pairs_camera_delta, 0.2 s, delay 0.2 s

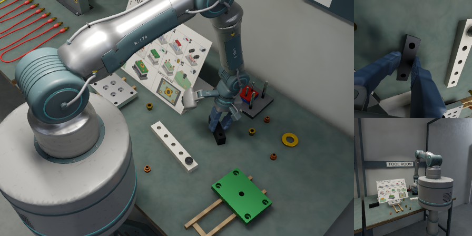R 131 30 1393, -18 65 74, -95 8 -30, 29. Base. Camera 1156, 0 -62 -79

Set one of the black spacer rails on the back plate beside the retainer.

position x=+0 y=-1 z=-2 rotation rx=+0.1 ry=+0.1 rz=-0.1 grip=-29 | base forward=+0 left=+0 turn_left=+0.0
